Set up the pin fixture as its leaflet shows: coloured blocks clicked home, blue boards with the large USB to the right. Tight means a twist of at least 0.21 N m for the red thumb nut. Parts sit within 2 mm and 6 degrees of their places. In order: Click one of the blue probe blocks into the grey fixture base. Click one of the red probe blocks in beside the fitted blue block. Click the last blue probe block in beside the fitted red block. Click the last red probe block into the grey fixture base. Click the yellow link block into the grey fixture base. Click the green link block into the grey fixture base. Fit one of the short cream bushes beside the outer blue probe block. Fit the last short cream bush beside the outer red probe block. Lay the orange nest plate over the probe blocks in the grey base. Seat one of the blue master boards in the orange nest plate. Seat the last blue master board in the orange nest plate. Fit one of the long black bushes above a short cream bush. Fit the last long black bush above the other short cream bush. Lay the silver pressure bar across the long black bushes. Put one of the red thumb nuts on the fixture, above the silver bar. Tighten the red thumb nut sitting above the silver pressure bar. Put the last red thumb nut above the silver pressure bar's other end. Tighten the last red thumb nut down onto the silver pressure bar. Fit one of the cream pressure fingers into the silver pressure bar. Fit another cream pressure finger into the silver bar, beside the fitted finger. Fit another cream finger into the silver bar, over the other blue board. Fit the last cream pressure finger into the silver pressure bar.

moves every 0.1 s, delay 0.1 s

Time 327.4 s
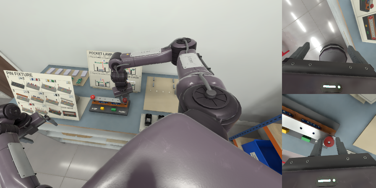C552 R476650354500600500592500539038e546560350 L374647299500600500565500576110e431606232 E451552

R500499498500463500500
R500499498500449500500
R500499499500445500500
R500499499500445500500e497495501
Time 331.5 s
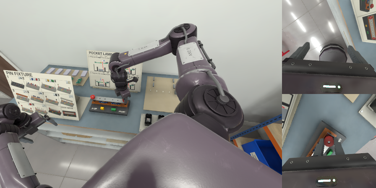C552 R476649354500600500544500410027e543549351 L374647299500600500565500576110e431606232 E451552

R500499499500555500500
R500499499500555500500
R500499498500555500500e498503501
R500499498500555500500
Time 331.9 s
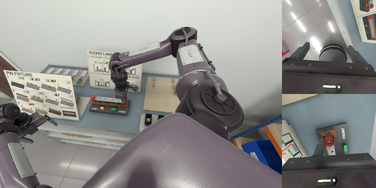C552 R476649354500600500463500407027e544552351 L374647299500600500565500576110e431606232 E451552

R500499498500555500500
R500499498500555500500
R500499498500555500500
R500499498500555500500
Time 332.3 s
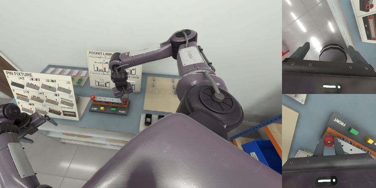C552 R476650353500600500406500466027e545554351 L374647299500600500565500576110e431606232 E451552

R500499498500555500500e498504500
R500499498500555500500
R500499498500555500500
R500499498500555500500e498504500
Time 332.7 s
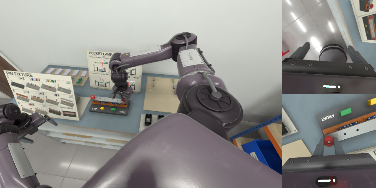C552 R476650353500600500412500547027e545556350 L374647299500600500565500576110e431606231 E451552

R500499498500555500500
R500499498500555500500
R500499499500555500500
R500499499500555500500e497504500
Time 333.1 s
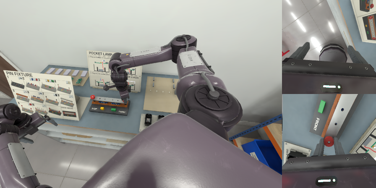C552 R476650353500600500475500597027e546558350 L374647299500600500565500576110e431606231 E451552

R500499499500555500500
R500499499500555500500
R500499499500556501500e498502500
R500499499500555500500
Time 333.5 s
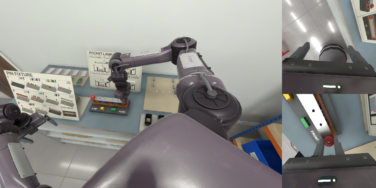C552 R476650354500600500555500583027e546560350 L374647299500600500565500576110e431606232 E451552

R500499499500540500500
R500499499500518500500
R500499499500505500500
hold
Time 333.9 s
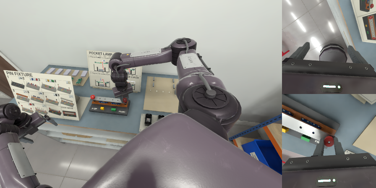C552 R476650354500600500592500540027e546560350 L374647299500600500565500576110e431606232 E451552

R500499499501500500511
hold
hold
hold
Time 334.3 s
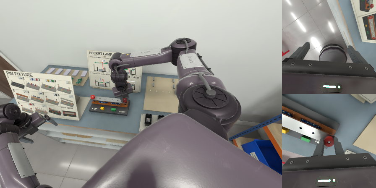C552 R476650353500600500592500539027e546561350 L374647299500600500565500576110e431606232 E451552

R500499499500499500500
hold
hold
R501500498500486500500
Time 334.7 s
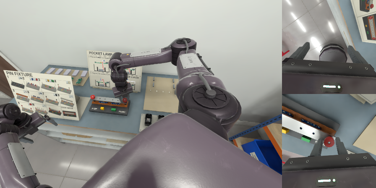C552 R476650354500600500592500539038e546560350 L374647299500600500565500576110e431606232 E451552

R501500498500463500500
R500499498500449500500
R500498499500446500500e496495501
R500499499500445500500
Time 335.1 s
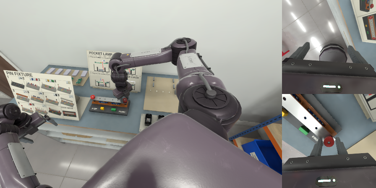C552 R476650353500600500564500577038e546560350 L374647299500600500565500576110e431606232 E451552

R500499498500445500500
R500499498500445500500
R500499499500445500500e497494501
R500499499501445500500
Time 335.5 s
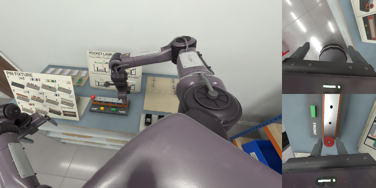C552 R476650353500600500486500599038e546559350 L374647299500600500565500576110e431606232 E451552

R500499499501445500500
R500499498500445500500
R500499498500445500500e495493501
R501499499500445500500
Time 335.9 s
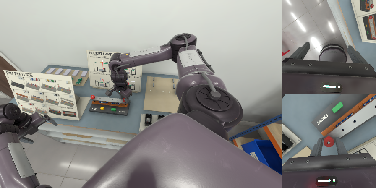C552 R476650354500600500417500556038e545556350 L374647299500600500565500576110e431606232 E451552

R500498499500445500500
R501499498500445500500
R500499498500445500500
R500499499500445500500
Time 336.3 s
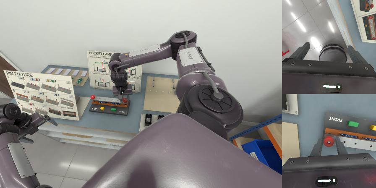C552 R476650353500600500406500466038e544554351 L374647299500600500565500576110e431606232 E451552

R500499499500445500500e494493501
R500499499500445501500
R500499498500445500500
R501499498500445500500
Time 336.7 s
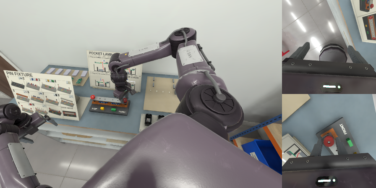C552 R476650354500600500462500407038e543551351 L374647299500600500565500576110e431606232 E451552

R501499499500445500500
R500499499500445500500e496492501
R500499498500445500500
R500498499500445500500
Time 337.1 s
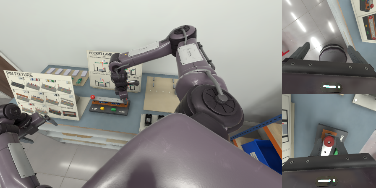C552 R476650353500600500534500406038e543549351 L374647299500600500565500576110e431606232 E451552

R501499499500445500500
R500499499500459500500
R500499498500482500500
hold
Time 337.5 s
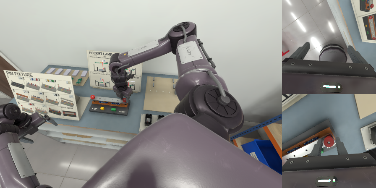C552 R476650354500600500589500455038e542547351 L374647299500600500565500576110e431606232 E451552

R500499499500500500462
hold
hold
hold
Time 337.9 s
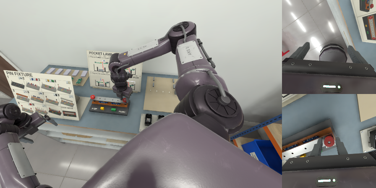C552 R476650354500600500591500458036e542547351 L374647299500600500565500576110e431606232 E451552

hold
R500499499
hold
R500499499501515501500e498498500
R500499499501537500500
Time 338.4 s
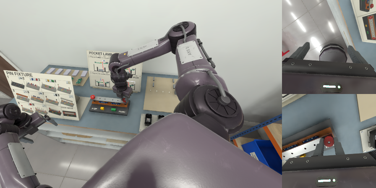C552 R476650354500600500591499458027e542547351 L374647299500600500565500576110e431606232 E451552

R500499499500551500500
R500499499500555501500
R500499499501555500500
R500499499501555500500
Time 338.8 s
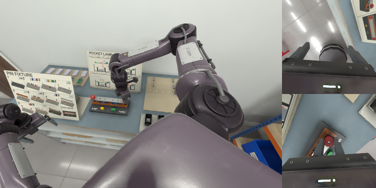C552 R476650354500600500544500410027e543549351 L374647299500600500565500576110e431606232 E451552

R500499499500555500500e499505501
R500499499500555500500
R500499499501555500500
R500499498501555500500
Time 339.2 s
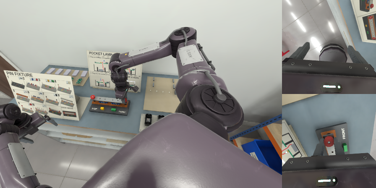C552 R476650354500600500463500407027e544552351 L374647299500600500565500576110e431606232 E451552

R500499498501555500500e499504500
R500499498500555500500
R500499498500555500500
R500499498500555500500
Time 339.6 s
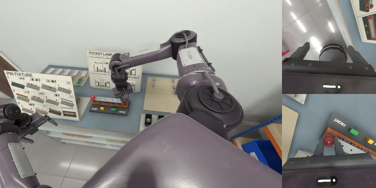C552 R476651353500600500403500475027e545555350 L374647299500600500565500576110e431606231 E451552

R500499498500556500500e498504500
R500499498500556500500
R500499498500555500500
R500499498500555500500
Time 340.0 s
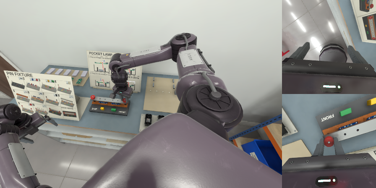C552 R476651353500600500412500547027e545556350 L374647299500600500565500576110e431606231 E451552

R500499498500555500500e498504500
R500499499500555500500
R500499499500555500500
R500499499500555500500e498504500
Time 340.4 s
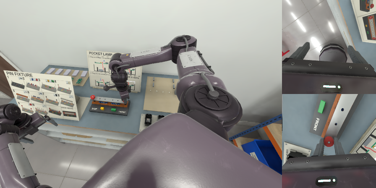C552 R476650353500600500476500597027e546558350 L374647299500600500565500576110e431606231 E451552

R500499499500555500500
R500499499500555500500
R500499499500555500500e498503500
R500499499500555500500
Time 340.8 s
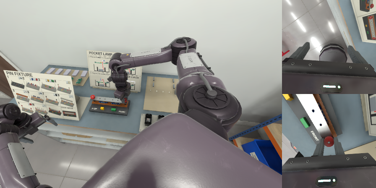C552 R476650353500600500555500583027e546560350 L374647299500600500565500576110e431606232 E451552

R500499499500541500500
R500499499500519500500
hold
hold
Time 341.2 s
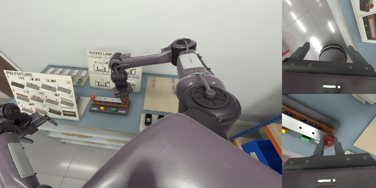C552 R476650354500600500592500539027e546561350 L374647299500600500565500576110e431606232 E451552

R500499499500499500511
hold
hold
hold
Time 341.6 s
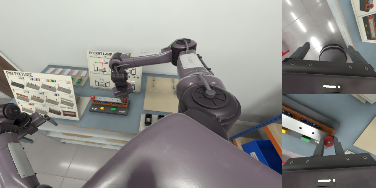C552 R476650354500600500592500539031e546561350 L374647299500600500565500576110e431605232 E451552

hold
hold
R500499498500495500500
R500499498500475500500
R500499498500455500500
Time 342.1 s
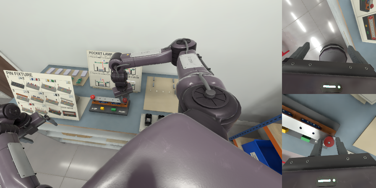C552 R476650354500600500588500547038e546561350 L374647299500600500565500576110e431606232 E451552

R500499499500446500500e496495501
R501500499501445500500
R500499499501445500500
R501499498500445500500
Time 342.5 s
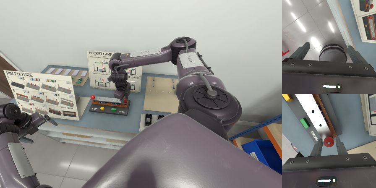C552 R476651354500600500528500596038e546559350 L374647299500600500565500576110e431606232 E451552

R500499498500445500500e497494501
R501499499500445500500
R500499499500445500500
R500499499500445500500
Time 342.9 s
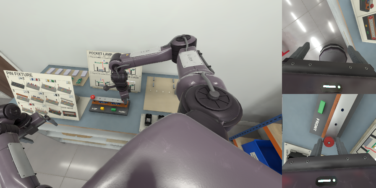C552 R476650354500600500456500590038e546557350 L374647299500600500565500576110e431606232 E451552

R500499498500445500500e495494501
R500499498501445500500
R500499499501445500500
R500499499500445500500
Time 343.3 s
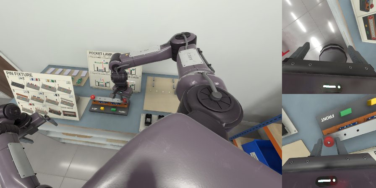C552 R476650353500600500404500528038e545555351 L374647299500600500565500576110e431606232 E451552

R501499498500445500500
R501499498500445500500e495492501
R500499499500445500500
R499498499500445500500
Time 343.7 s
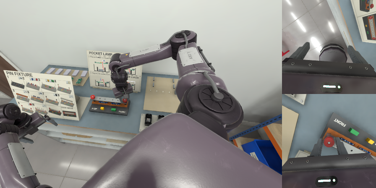C552 R476650353500600500415500447038e544553351 L374647299500600500565500576110e431606232 E451552

R500499499500445500500
R500499498500445500500
R501499498500445500500
R501499499500445500500e496492501
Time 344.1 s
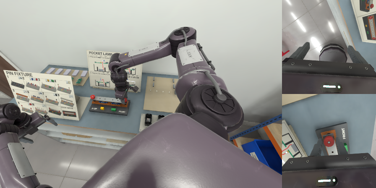C552 R476650353500600500482500402038e543551351 L374647299500600500565500576110e431606232 E451552

R501499499500445500500
R500499498500445500500
R500499498500445500500
R500499499500450500500
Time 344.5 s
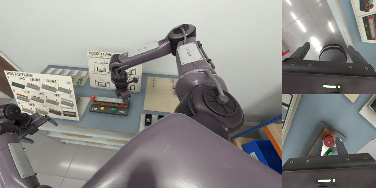C552 R476651353500600500569500428038e542548351 L374647299500600500565500576110e431606231 E451552

R500499499500471500500
R500499499500491500500
hold
R500499499500500500462
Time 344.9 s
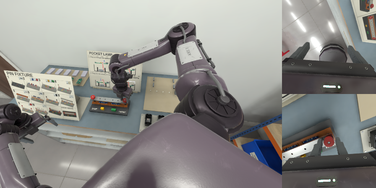C552 R476651354500600500591500458038e542548351 L374647299500600500565500576110e431606231 E451552

hold
R501499498
hold
hold
hold
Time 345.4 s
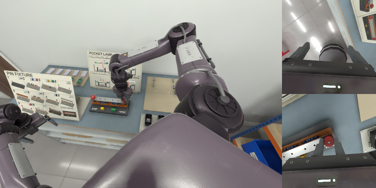C552 R476651353500600500591500458027e542548351 L374647299500600500565500576110e431606231 E451552

R500499499500505500500e495498500
R500499499500525500500e496499500
R500499499500546500500
R500499499500554500500
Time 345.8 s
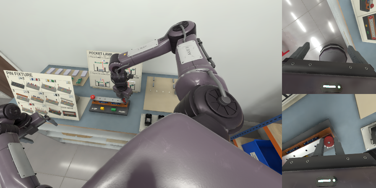C552 R476650354500600500582500443027e542547351 L374647299500600500565500576110e431606232 E451552

R500499499501555500500
R500499499501555500500
R500499499500555500500
R500499499500555500500e498505501
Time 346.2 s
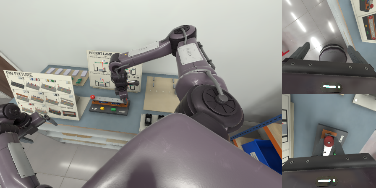C552 R476650353500600500504500400027e543551351 L374647299500600500565500576110e431606232 E451552

R500499499500555500500
R500499498500555500500
R500499498500555500500
R500499498500555500500e499504500
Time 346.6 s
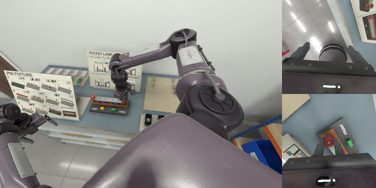C552 R476651354500600500428500430027e544554351 L374647299500600500565500576110e431606232 E451552

R500499498500555500500
R500499498500555500500
R500499498500555500500
R500499498500555500500e498504500
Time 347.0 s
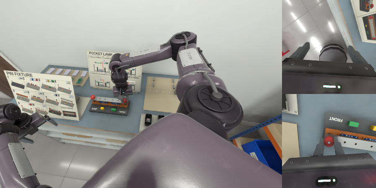C552 R476651353500600500400500496027e545555350 L374647299500600500565500576110e431606231 E451552

R500499498500555500500
R500499498500555500500
R500499498500555500500
R500499499500555500500e498504500
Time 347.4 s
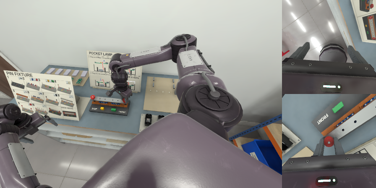C552 R476651353500600500430500572027e545557350 L374647299500600500565500576110e431606231 E451552

R500499499500555500500
R500499499500556500500
R500499499500556500500e498503500
R500499499500555500500
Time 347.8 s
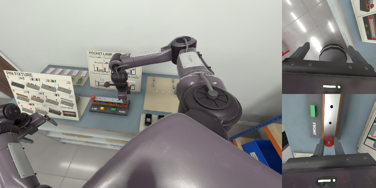C552 R476651354500600500517500598027e546559350 L374647299500600500565500576110e431606232 E451552

R500499499500555500500
R500499499500555500500
R500499499500550500500
R500499499500530500500e498501500
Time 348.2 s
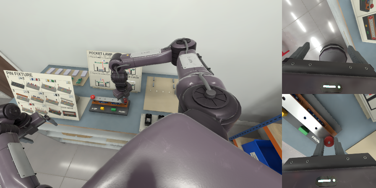C552 R476651354500600500584500554027e546562350 L374647299500600500565500576110e431606232 E451552

hold
hold
R500499499500500500511
hold
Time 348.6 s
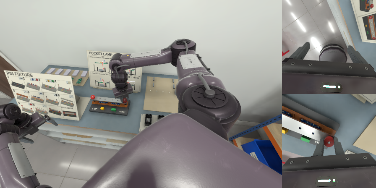C552 R476651354500600500592500539027e546561350 L374647299500600500565500576110e431606232 E451552

hold
hold
hold
R500499498
hold
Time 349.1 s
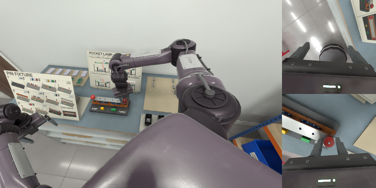C552 R476651354500600500592500539038e546561350 L374647299500600500565500576110e431606231 E451552

R500499498500486500500
R501499498500465500500
R501499499500453500500
R500499499500450500500e497496501
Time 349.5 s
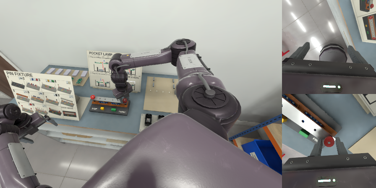C552 R476651353500600500574500568038e546561350 L374647299500600500565500576110e431606232 E451552

R500499499500449500500
R500499498500448500500
R500499498500449500500e497495501
R500499498500449500500
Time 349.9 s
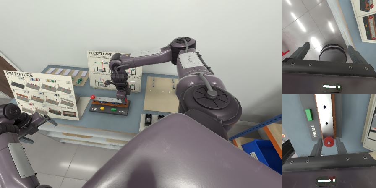C552 R476651353500600500505500600038e546560350 L374647299500600500565500576110e431606232 E451552

R500499499501449500500
R500499499501449500500
R500499499500449500500e496493501
R501499499500449500500
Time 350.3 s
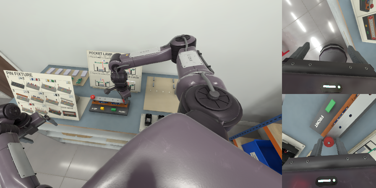C552 R476651353500600500433500575038e545558350 L374647299500600500565500576110e431606232 E451552

R501499499500449500500
R500499498500449500500
R500499498500449500500
R500499499500449500500
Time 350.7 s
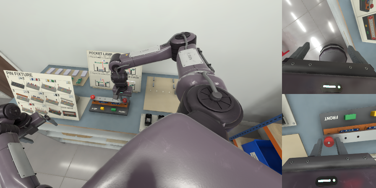C552 R476651354500600500400500506038e545555351 L374647299500600500565500576110e431606232 E451552

R500499499500449500500e494494501
R500499499500449500500
R500498498500448500500
R501499498500449500500
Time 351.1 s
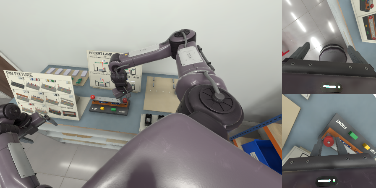C552 R476651354500600500425500434038e544553351 L374647299500600500565500576110e431606232 E451552

R501499499500449501500e497494501
R501499499500449500500
R500499499500449500500
R500499498500449500500
